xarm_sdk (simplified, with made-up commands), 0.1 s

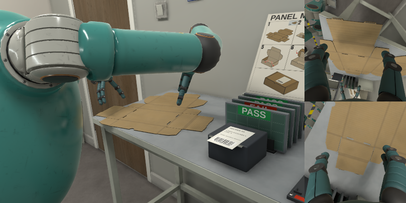R 558 -42 912, -18 28 -94, 79 62 3, 126, tips 0 -75 146, 12 74 147, -12 74 147. L 461 310 862, 2 -44 -90, 94 31 -13, 126, tips 0 75 145, 12 -74 147, -12 -74 147. Base. Camera -108 -687 1192, 60 74 -31, 76 -65 -9
right.set_servo_cartesian([558.1, -42.1, 912.2, 178.2, -19.2, 128.6])
right.set_gripper_position(850)
right.move_thumb(0.0, -74.9, 145.6)
right.move_index(11.5, 73.7, 146.7)
right.move_middle(-11.5, 73.7, 146.7)
left.set_servo_cartesian([461.3, 309.6, 862.4, -171.9, 24.9, 111.5])
left.set_gripper_position(850)
left.move_thumb(0.0, 75.1, 145.5)
left.move_index(11.5, -74.1, 146.5)
left.move_middle(-11.5, -74.1, 146.5)
base.move(0.0, 0.0, 0.0)

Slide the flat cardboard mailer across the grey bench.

right.set_servo_cartesian([575.6, -54.6, 878.5, 180.4, -23.8, 114.2])
right.move_index(11.5, 73.6, 146.8)
right.move_middle(-11.5, 73.6, 146.8)
left.set_servo_cartesian([461.2, 309.6, 862.3, -171.9, 24.8, 111.5])
base.move(-0.1, 0.0, 0.0)
